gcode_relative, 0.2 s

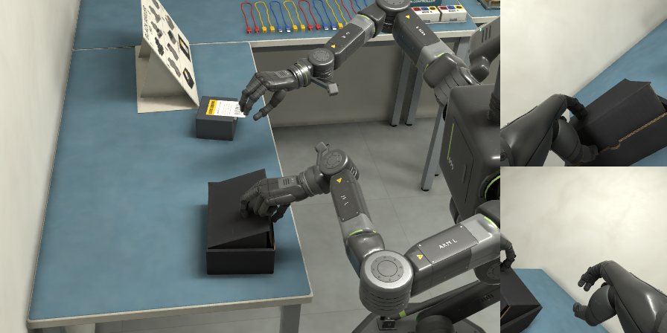R 557 -201 235, 63 33 -71, 63 33 71, 30, tips 15 25 124, 24 70 126, 6 69 125, -10 40 66, -21 39 60. L 546 39 116, 37 0 -93, -93 0 -37, 56, tips 15 -10 124, 23 -80 125, 7 -82 126, -10 -40 65, -22 -39 60. Base. Camera 629 1132 1175, -4 -77 -64, -100 4 1

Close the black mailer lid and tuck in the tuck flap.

T1 G91 G1 X0.6 Y-0.1 Z-0.3 A0.0 B0.0 C0.0 S30.4
T2 G91 G1 X-13.1 Y0.4 Z-5.1 A-0.1 B5.4 C0.1 S58.3
T2 M100 (thumb) 0.8 2.0 -0.2
T2 M100 (index) 0.0 -2.0 0.0
T2 M100 (middle) 0.2 -1.6 0.7
